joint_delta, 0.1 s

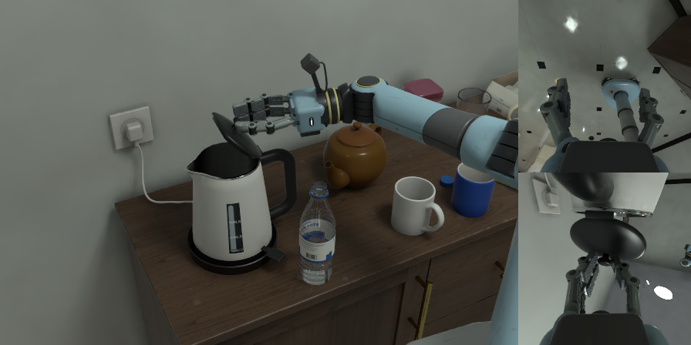R joints 15 52 58 138 -57 81, 571 -546 287, 84 53 -10, -54 84 -10, 23. L joints 53 0 62 0 -115 0, 614 240 252, 0 0 -100, 0 -100 0, 104. Torso joints 558. Camera 118 247 849, 37 -71 -59, -89 -45 -3

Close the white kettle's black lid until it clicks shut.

R474477555481593466496 L500500501501500500500
